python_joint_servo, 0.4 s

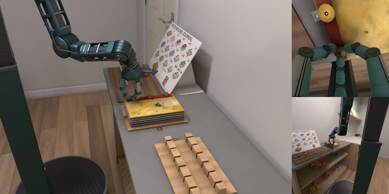R joints 54 10 91 40 -95 102, 353 -254 75, -1 0 -100, -87 -50 1, 19, tips 0 -18 152, 14 8 151, -16 9 152. Torso joints 785. Base. Camera -73 -1148 630, 42 76 -49, 88 -48 0
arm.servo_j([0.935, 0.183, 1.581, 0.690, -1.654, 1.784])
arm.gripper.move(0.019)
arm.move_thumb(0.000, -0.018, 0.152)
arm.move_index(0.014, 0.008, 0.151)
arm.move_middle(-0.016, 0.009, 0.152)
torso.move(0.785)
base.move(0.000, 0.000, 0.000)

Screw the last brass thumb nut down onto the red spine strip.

arm.servo_j([0.823, 0.028, 1.780, 0.278, -1.170, 2.705])
arm.gripper.move(0.004)
arm.move_thumb(0.000, -0.016, 0.150)
arm.move_index(0.012, 0.007, 0.150)
arm.move_middle(-0.013, 0.007, 0.150)
